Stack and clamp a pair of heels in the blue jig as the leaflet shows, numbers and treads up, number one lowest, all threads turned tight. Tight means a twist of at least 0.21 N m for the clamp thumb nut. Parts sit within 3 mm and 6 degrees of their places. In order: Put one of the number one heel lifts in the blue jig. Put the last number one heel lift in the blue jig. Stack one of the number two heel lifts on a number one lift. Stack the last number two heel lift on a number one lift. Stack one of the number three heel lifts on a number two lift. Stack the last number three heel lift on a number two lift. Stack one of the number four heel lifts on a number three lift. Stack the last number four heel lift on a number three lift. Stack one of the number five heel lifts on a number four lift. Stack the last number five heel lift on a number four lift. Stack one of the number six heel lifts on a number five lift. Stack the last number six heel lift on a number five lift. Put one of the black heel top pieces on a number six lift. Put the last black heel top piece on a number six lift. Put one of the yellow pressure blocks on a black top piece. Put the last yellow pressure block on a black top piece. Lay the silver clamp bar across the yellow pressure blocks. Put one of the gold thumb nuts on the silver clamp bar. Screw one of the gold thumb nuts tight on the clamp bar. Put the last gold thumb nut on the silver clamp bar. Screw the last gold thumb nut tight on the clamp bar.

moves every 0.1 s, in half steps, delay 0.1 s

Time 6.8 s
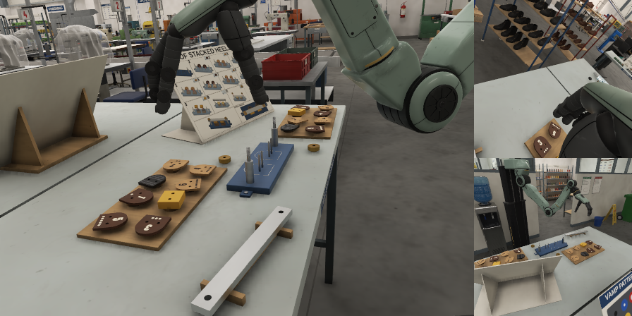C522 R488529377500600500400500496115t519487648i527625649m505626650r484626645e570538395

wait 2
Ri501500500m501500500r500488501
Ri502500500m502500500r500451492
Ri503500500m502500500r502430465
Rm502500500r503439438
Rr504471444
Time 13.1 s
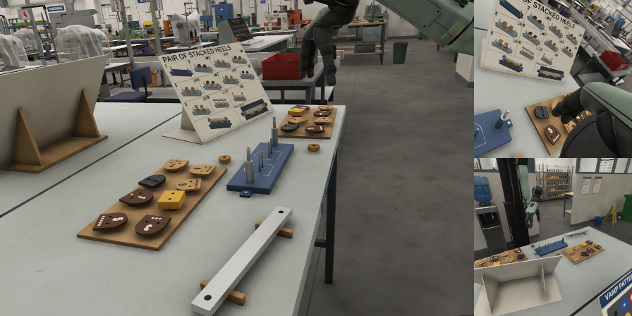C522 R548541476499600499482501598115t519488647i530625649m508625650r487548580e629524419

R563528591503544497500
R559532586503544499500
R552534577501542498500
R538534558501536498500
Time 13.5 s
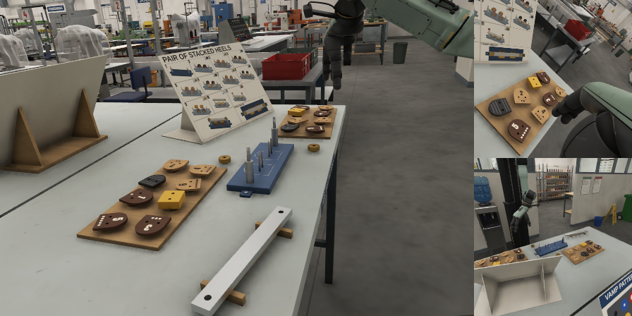C522 R562548495499600499515501599115t519488647i530625649m508625650r487548580e630524421

R525532539503528499500
R512520518503516499500
hold
R498498499
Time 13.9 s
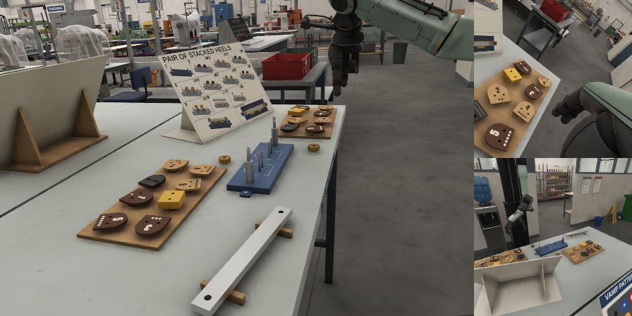C522 R567554502500600500532501595115t519488647i530625649m508625650r487548580e628523424

hold
hold
hold
R500500500 B502500499
B507500496
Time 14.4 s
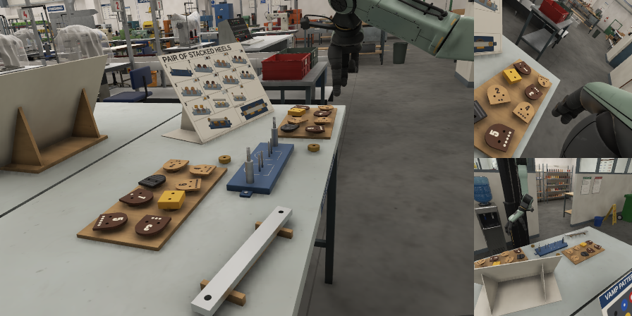C522 R567553502500600500532500595115t519488647i530625649m508625650r487548580e628523424

B515500491
B523500487
B531500482
B539499478
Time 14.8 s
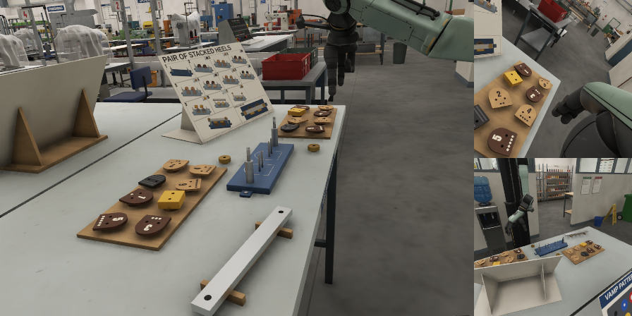C522 R564553504500600500534500594115t519488647i530625649m508625650r487548580e622523425

B545499474
R499500502 B550499473
B554498470
R499502502500502500500 B558498467
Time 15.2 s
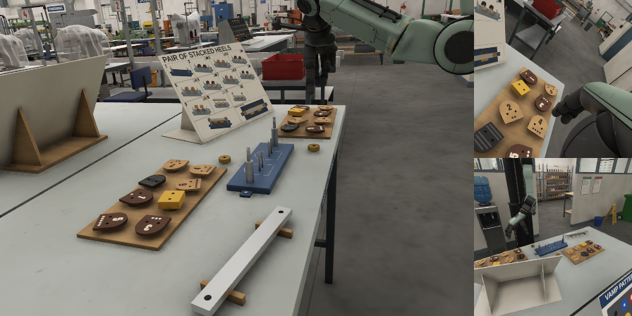C522 R551553512500600500541500591115t519488647i530625649m508625650r487548580e603523428

B560498468
B561498467
B560498467
B558498468
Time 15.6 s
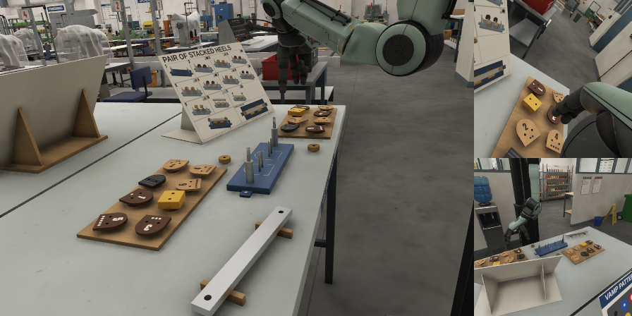C522 R535553523500600500551500586115t519488647i530625649m508625650r487548580e579523434

B556498469
R503498499 B552498471
B547499475
B541499479
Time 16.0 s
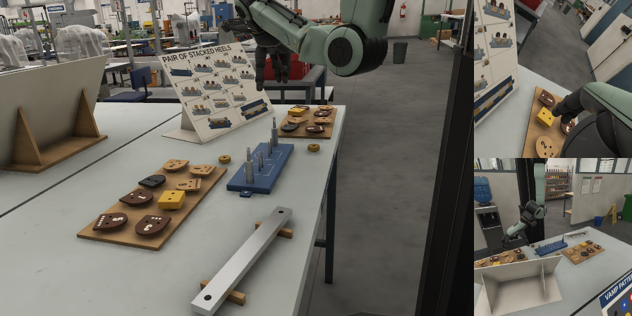C522 R522553536500600500559500580115t519488647i530625649m508625650r487548580e556523443

B535499481
R503498499 B528499485
R501498498 B519500490
R501500498 B510500495
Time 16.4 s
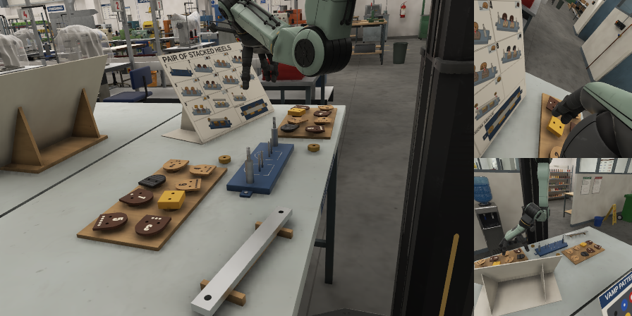C522 R513553544500600500564500577115t519488647i530625649m508625650r487548580e542523449

hold
hold
hold
hold
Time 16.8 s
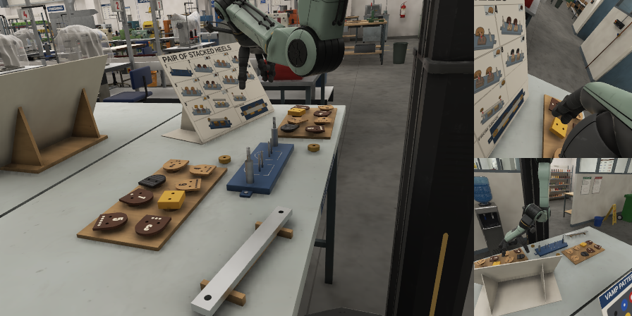C522 R512553545500600500565500576115t519488647i530625649m508625650r487548580e540523450

hold
hold
hold
hold
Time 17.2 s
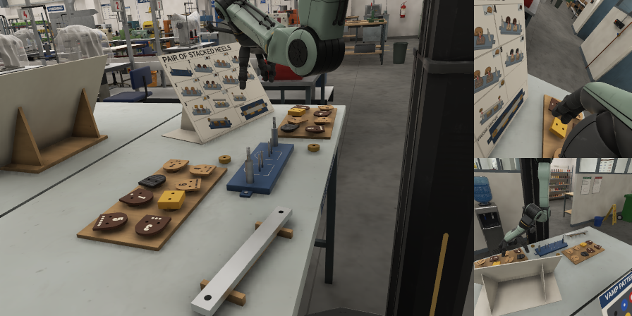C522 R512554545500600500565500576115t519488647i530625649m508625650r487548580e540523450

hold
hold
hold
hold
